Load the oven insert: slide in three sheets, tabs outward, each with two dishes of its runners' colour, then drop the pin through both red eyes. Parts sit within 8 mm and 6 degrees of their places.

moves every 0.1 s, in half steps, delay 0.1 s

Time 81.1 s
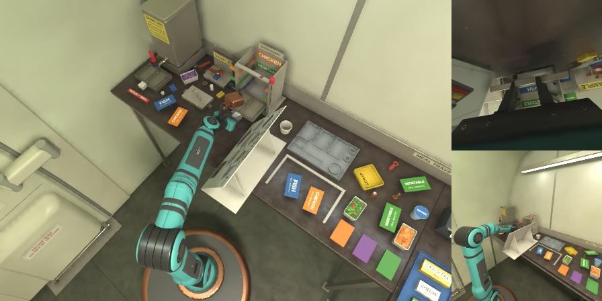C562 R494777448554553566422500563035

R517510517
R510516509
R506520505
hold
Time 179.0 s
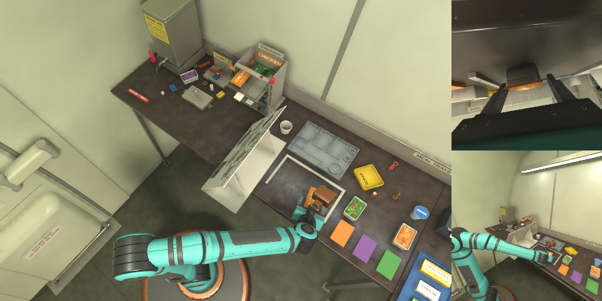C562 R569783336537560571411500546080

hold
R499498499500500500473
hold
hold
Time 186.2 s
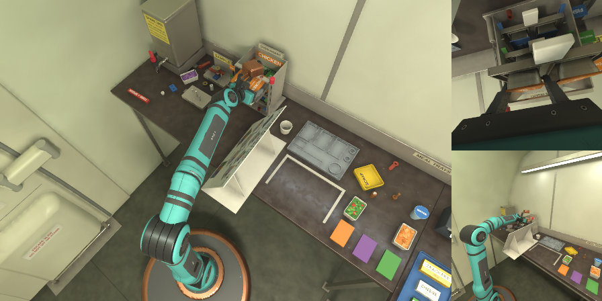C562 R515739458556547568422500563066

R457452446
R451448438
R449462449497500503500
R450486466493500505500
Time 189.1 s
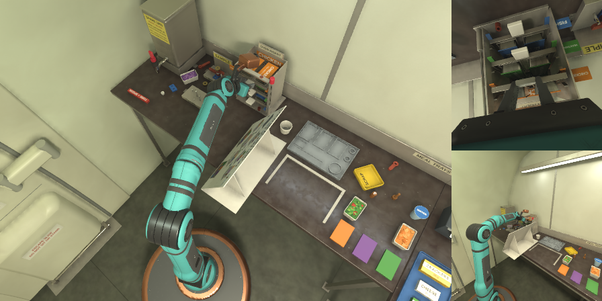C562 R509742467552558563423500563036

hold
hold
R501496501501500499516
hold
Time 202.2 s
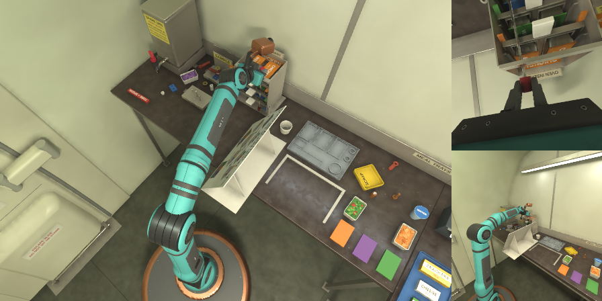C562 R523719464554550567422500563021

R501498496
R500498494503500497500
hold
hold
hold
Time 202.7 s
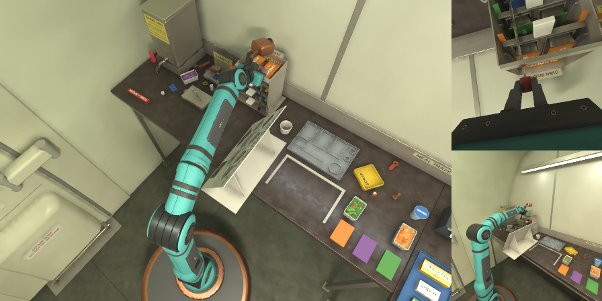C562 R523719463555549568422500563021

hold
R500500497
R500504497
R500508497
R500508497
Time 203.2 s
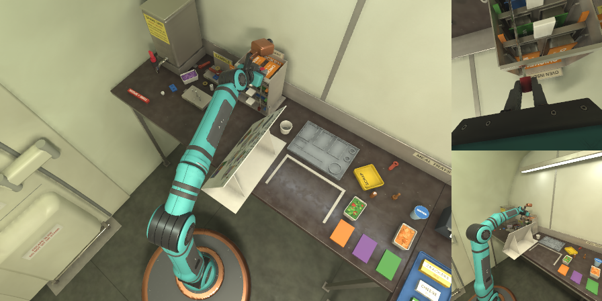C562 R523720463555549568422500563021

R500510497
R500510497
R500512497
R500510497
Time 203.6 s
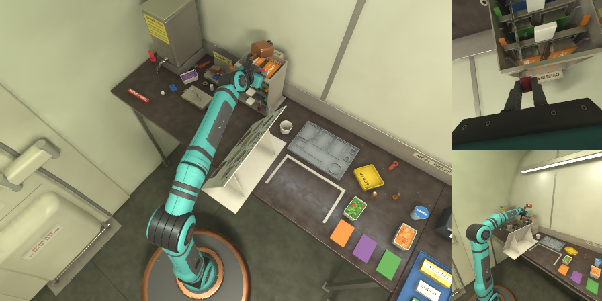C562 R523722463555549568422500563021

R500510497
R500510497
R500508497
hold
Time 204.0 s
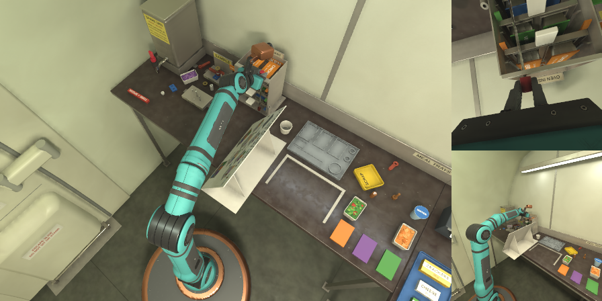C562 R523724463555549568422500563021

hold
hold
R500498497500500500530
hold
hold
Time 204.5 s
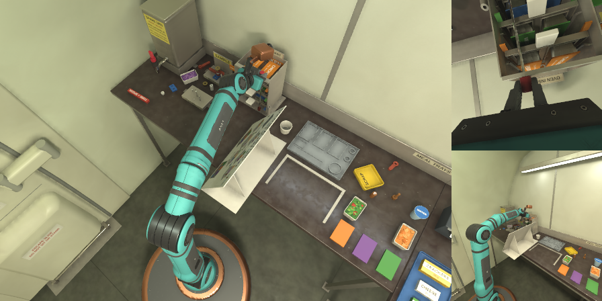C562 R523725463555549568422500563024

hold
R497494495
R486484482
R474470466
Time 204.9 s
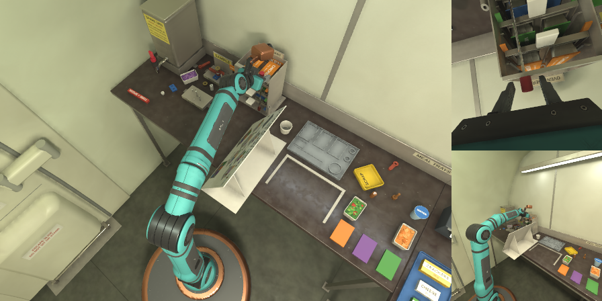C562 R523725463555549568422500563051

R460454449
R451444438
R448442435
R448444438
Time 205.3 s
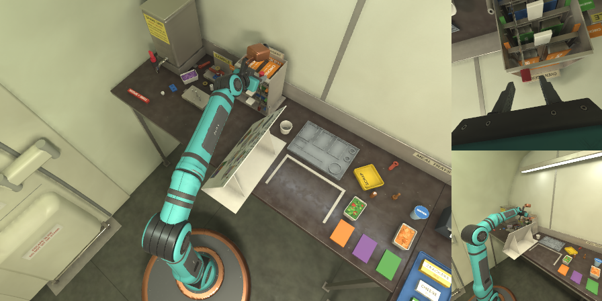C562 R518719456555549568422500563051

R457454449
R469466462
R483480477
hold
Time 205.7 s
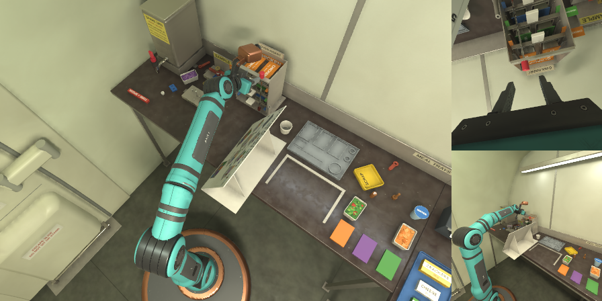C562 R510711447555549568422500563051

hold
hold
R481496473501500508500
R463496446501498517500
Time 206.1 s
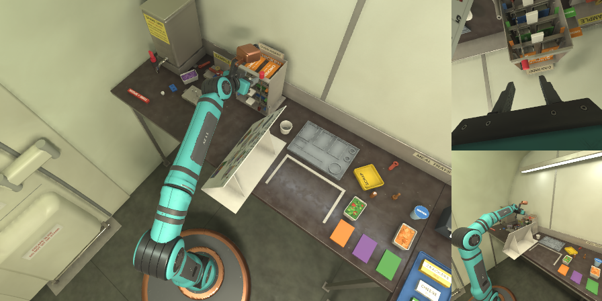C562 R509710446555549568422500563051

R438494407505496528500
R420496382505492537510
R408498368505492542500
R401502362504490544500
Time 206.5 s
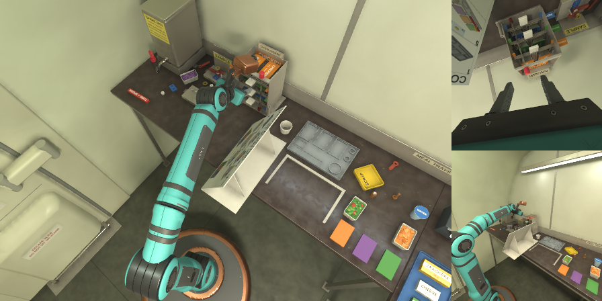C562 R499710432545555570422486561061

R399504360504492546500
R402508360504490546500
R407508367504492544500
R415510379504492538500
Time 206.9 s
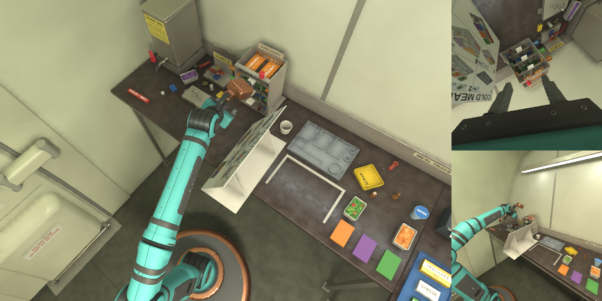C562 R483711408526562574425464556061

R432508405502494531500
R450506432501494523500
R472504462
hold
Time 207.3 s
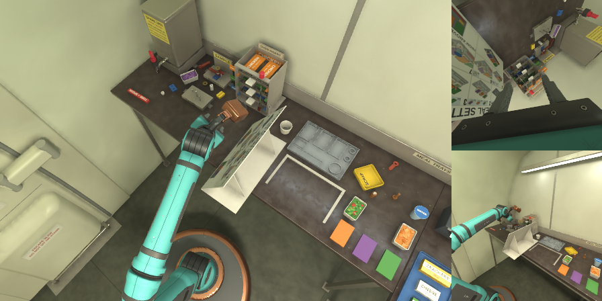C562 R472712393512564576431451553061

hold
hold
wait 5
B500497500
B502487500
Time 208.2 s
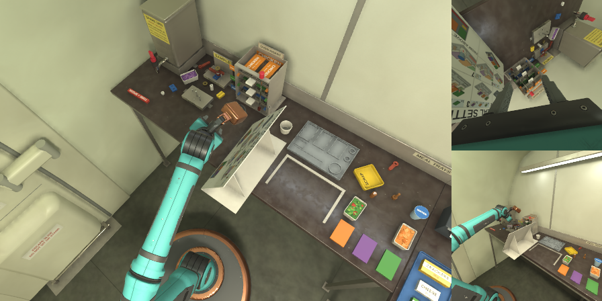C562 R471713392511564576431450552061

R500498500 B505472500
R504498498 B507457500
B508446501
B509439501
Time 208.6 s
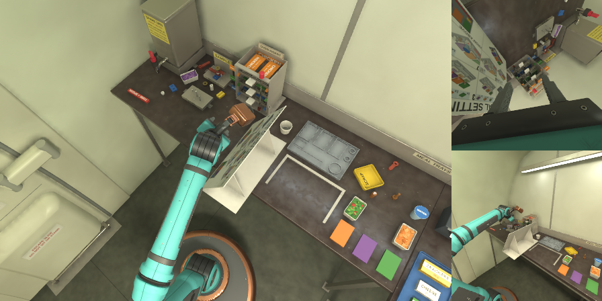C562 R480713389511564576431450552061

B510437501
B510438500
B509444500
B507454500
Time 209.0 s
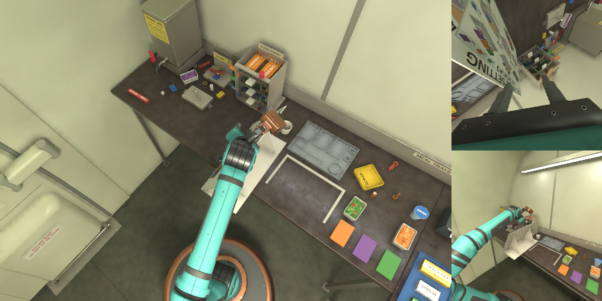C562 R504713381511564576431450552061

B505468500
B503483500
hold
hold
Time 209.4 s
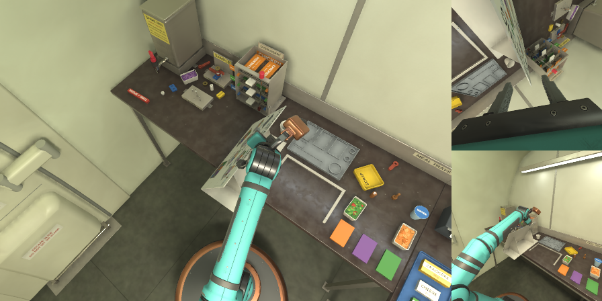C562 R519713376511564576431450552061

hold
hold
R499502499
R493516499
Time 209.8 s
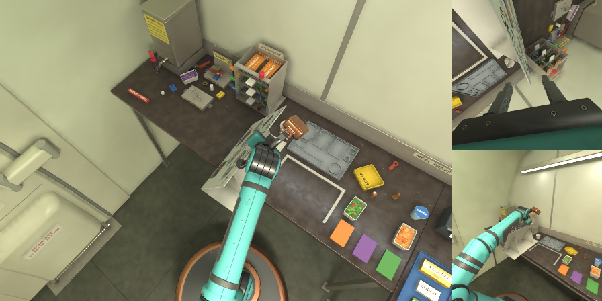C562 R518713376511564576431450552061

R486536501
R479550503
R475556507
R475556510
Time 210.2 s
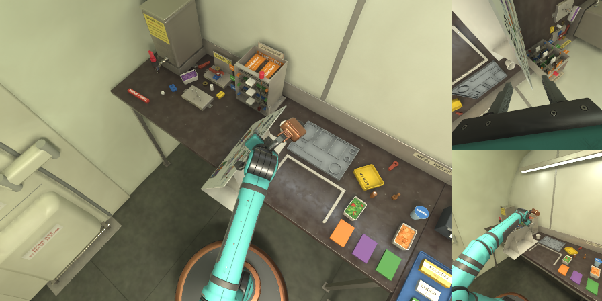C562 R516717377511564576431450552061

R475552516
R478546516
R482536511
R488522505
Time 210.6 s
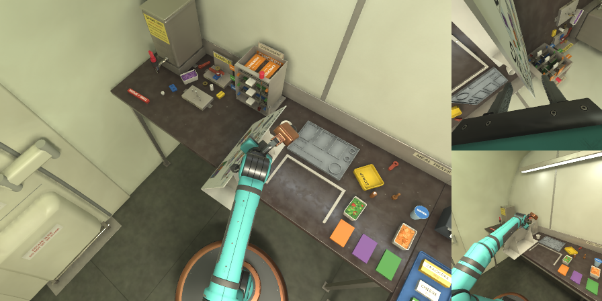C562 R512727379511564576431450552061

hold
hold
R499498499500500500460
R500498500500500500460
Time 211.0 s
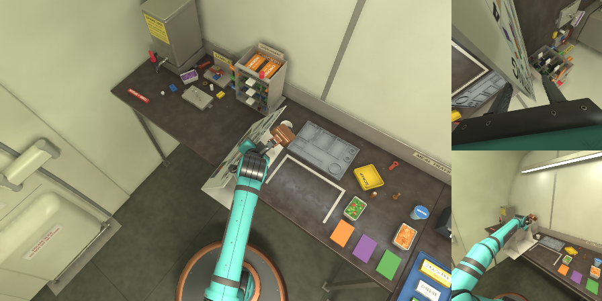C562 R511730380511564576431450552061

R500498500500500500460
R500498500500500500467
R499498499
hold
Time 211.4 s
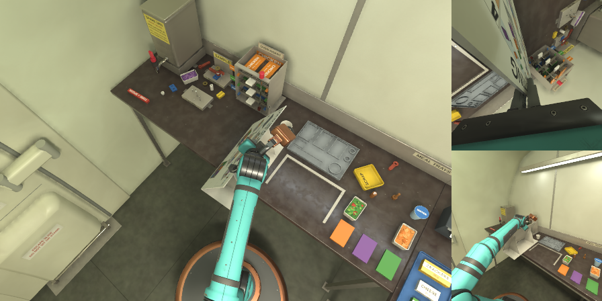C562 R511730380511564576431450552003

hold
hold
R499482499
R497464500500498500500
R491454508500490500500
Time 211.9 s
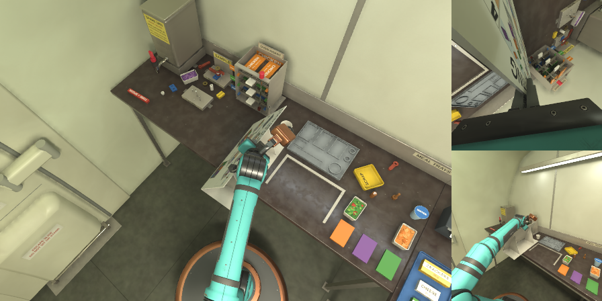C562 R511729380511565576431450552003

R483458517501478501500
R475468526501468501500
R469476532501460501500
R467482535503456500500
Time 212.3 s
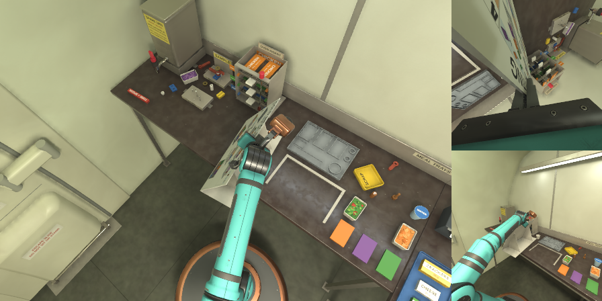C562 R508723383501565576425450543003

R467484535503454500500
R467486535504454501500
R468488536501454501500
R470490537501454501500
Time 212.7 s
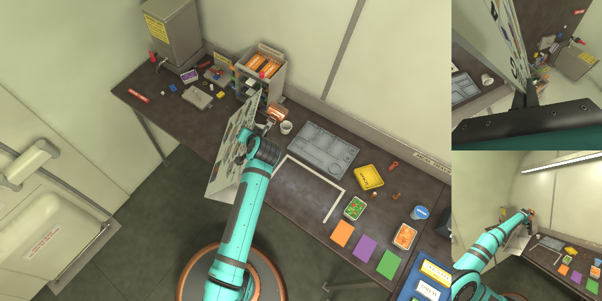C562 R502721389480565574416450521003

R473492537501454501500
R475494537501454501500
R477496535501454501500
R478496537501454501500
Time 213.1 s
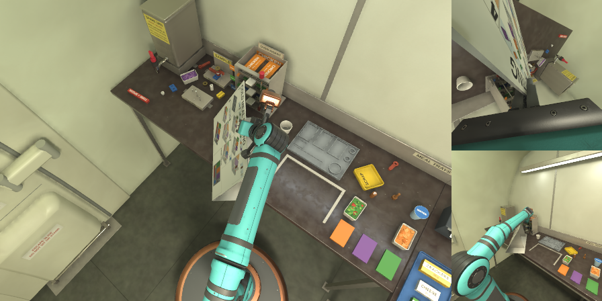C562 R498720396461565565413450498003

R480498538501454501500
R481498539501454501500
R482498538501454501500
R482498538501454501500
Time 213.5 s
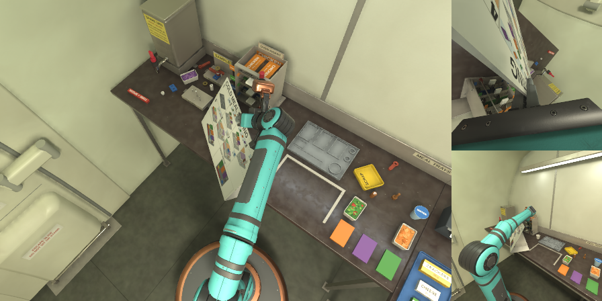C562 R494720402445565552417450474003

R482498538500454503500
R484500539500454503500
R484502542500454503500
R484504545501454501500
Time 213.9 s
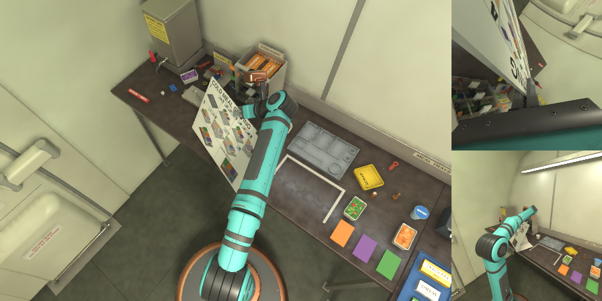C562 R492720409432565535427450453003

R487504548501456501500
R488506550501456501500
R491508553500456503500
R489510552499456501500
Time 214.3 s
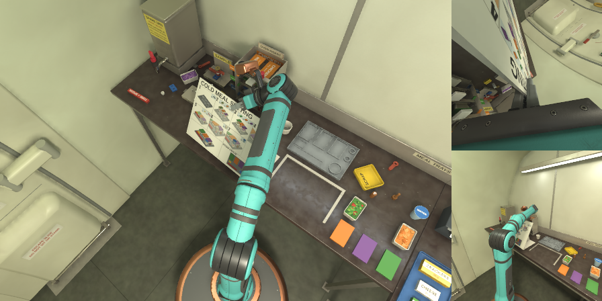C562 R489722418426565516443451435003

R492510549499460501500
R494506540499470501500
R496502529500478503500
R498500514
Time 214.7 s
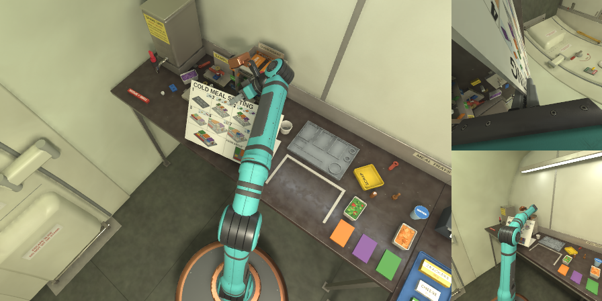C562 R488724427424565498460450423003

hold
hold
hold
R501496499
hold
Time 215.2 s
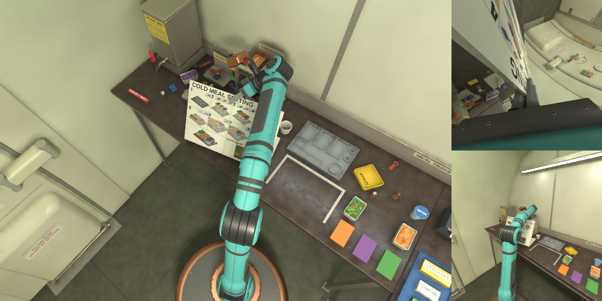C562 R488724427423564497461450422003

R501502499
R500512497
R501522496
R501526496
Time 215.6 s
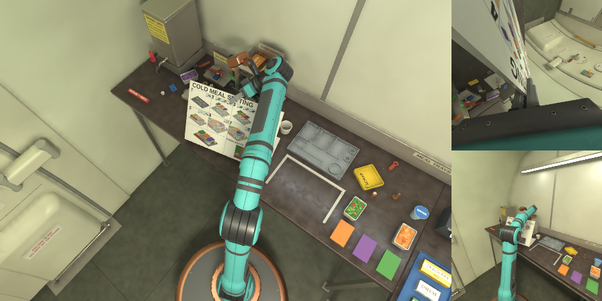C562 R488726428423564497461450422003

R501522496
hold
hold
hold
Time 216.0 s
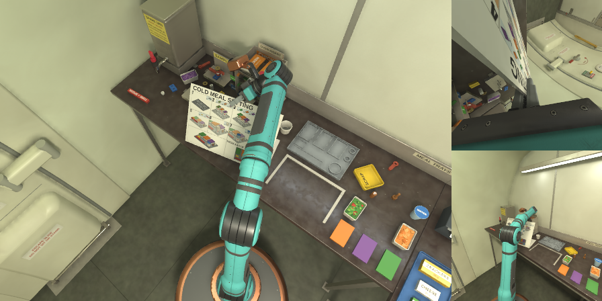C562 R488730427424564497461450423003

R500496497500498500540
R500498497500498500540
R500498497500500500537
hold
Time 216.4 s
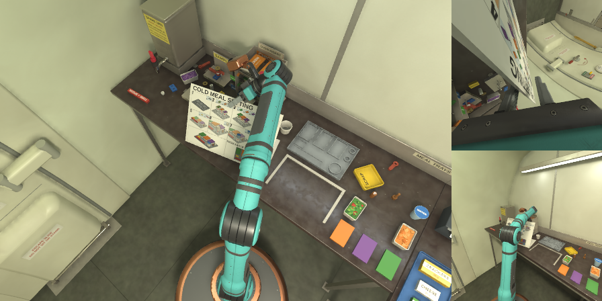C562 R488730427424564496462450422046

hold
hold
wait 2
R506474511
R511450523
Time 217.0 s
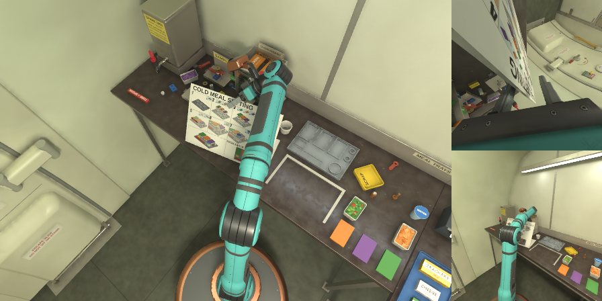C562 R488730427424564496461450423050

R518424534
R518414532501506499500
R508410509505520494500
R495410482509534490500
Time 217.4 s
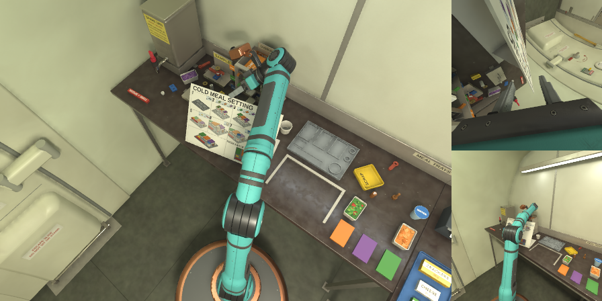C562 R490718433424565498460450423050

R483420459515548486500
R477436450517558483500
R476458452517562481500
R477472453519564479530
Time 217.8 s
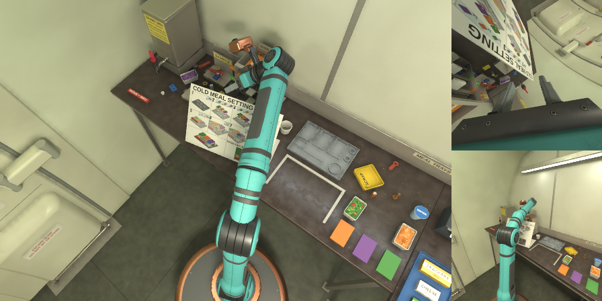C562 R488706428432570522437460434050

R477480453519562479500
R477484453519564479500
R479484452517564478500
R480484450517564478500
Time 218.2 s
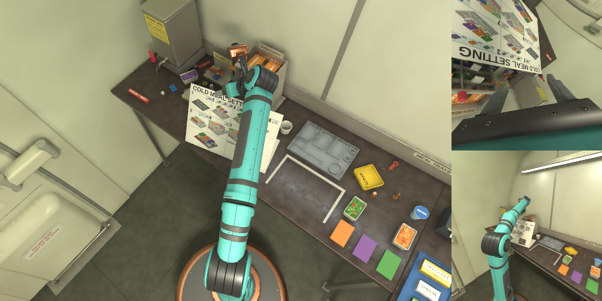C562 R484703421454573550413474458080

R481482449517562478500
R481482449519562479500
R483480447519562479500
R483480447519562479500
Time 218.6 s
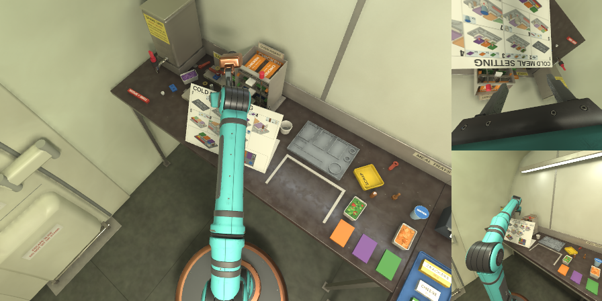C562 R481700413484571568401487491080

R483480447517558481500
R484480451516554482500
R489484461512542487500
R493488472508530491500
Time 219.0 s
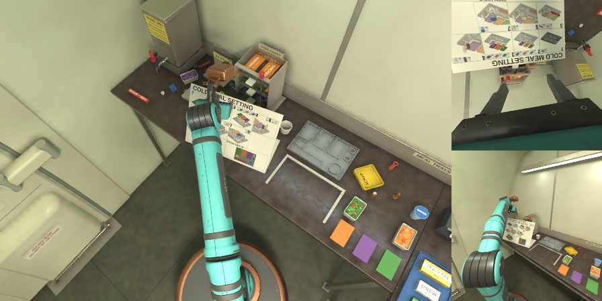C562 R478697404516564575403498523080

R498492485504516496500
hold
hold
hold
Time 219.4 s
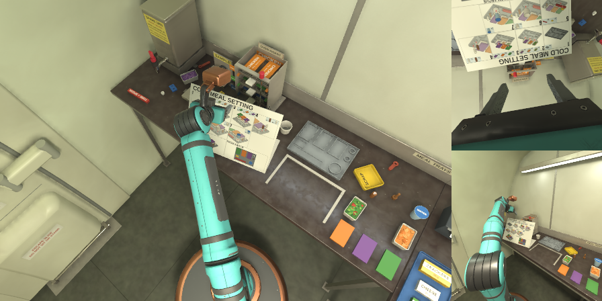C562 R477696402525562574405499532080

hold
hold
hold
hold
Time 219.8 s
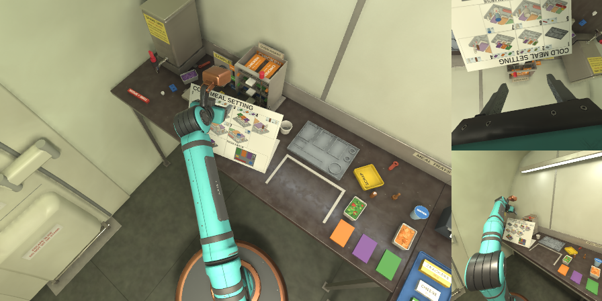C562 R477696402525562574405500532080

hold
hold
hold
hold
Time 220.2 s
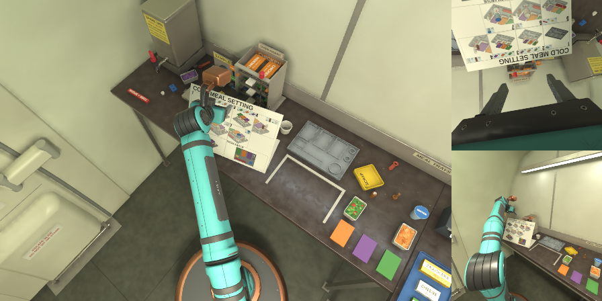C562 R477696402525562574405500532080

done
